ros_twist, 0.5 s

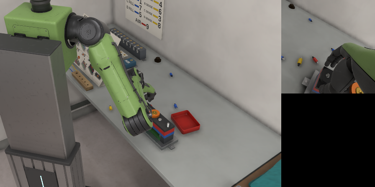R 314 -300 120, 5 14 -99, 74 -67 -5, 52, tips 14 14 124, 24 77 125, 6 85 125, -10 41 62. Base. Camera -887 -542 1085, 78 16 -60, 22 -98 2

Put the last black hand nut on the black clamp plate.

twist: {linear: {x: -0.001, y: 0.000, z: 0.077}, angular: {x: -0.03, y: -0.01, z: -0.15}}
gripper: {position: 0.047}
thumb: {thumb_x: 0.002, thumb_y: 0.001, thumb_z: -0.001}
index: {index_x: 0.000, index_y: 0.002, index_z: 0.000}
middle: {middle_x: -0.001, middle_y: -0.019, middle_z: 0.000}
ring: {ring_x: 0.000, ring_y: 0.000, ring_z: 0.002}
cmd_vel: {linear: {x: 0.000, y: 0.000}, angular: {z: 0.000}}
